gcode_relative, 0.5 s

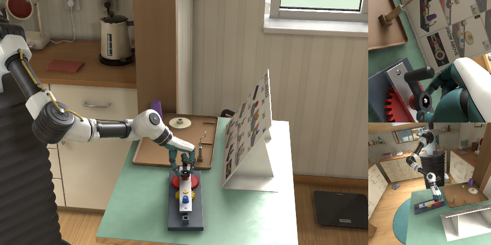R 365 -613 69, -9 -32 -94, 92 -38 4, 18, tips 14 22 124, 15 66 126, 7 45 62, -10 44 55, -22 42 50. Base. Camera -685 -1694 1130, 60 62 -50, 72 -69 0

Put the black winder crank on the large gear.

G91 G1 X-0.2 Y-0.3 Z-10.1 A0.0 B0.0 C0.0 S2.9
